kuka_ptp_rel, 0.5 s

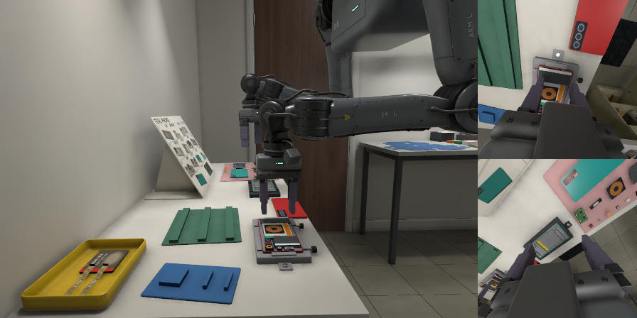R joints -14 7 -6 127 13 -112 25, 329 -250 163, 0 -1 -100, -50 -87 1, 94. L joints -21 0 -6 114 -32 -94 -53, 292 169 56, 0 0 -100, -100 1 0, 53. Torso joints 559. Base. Camera 377 775 273, 0 -99 -17, -100 0 -3

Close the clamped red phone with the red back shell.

L: PTP_REL {A1 4.89, A2 6.24, A3 -22.75, A4 -3.03, A5 4.40, A6 -0.73, A7 19.70}
L: GRIP(88.3)
